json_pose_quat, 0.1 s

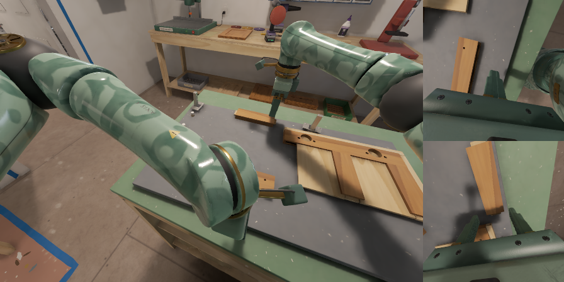R 665 -228 89, 0 0 -100, 93 -37 0, 66. L 317 -73 71, 21 -33 -92, -91 29 -31, 0. Base. Head 0 47. Camera 188 0 417, 69 0 -73, 0 -100 0
{"right": {"position": [0.665, -0.228, 0.089], "rotation": [0.000, -0.827, -0.562, 0.002], "gripper": 0.066}, "left": {"position": [0.317, -0.073, 0.071], "rotation": [0.009, 0.563, -0.802, 0.197], "gripper": 0.000}, "base": [0.000, 0.000, 0.000], "head": [0.000, 0.813]}

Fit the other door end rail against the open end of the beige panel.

{"right": {"position": [0.666, -0.228, 0.086]}}
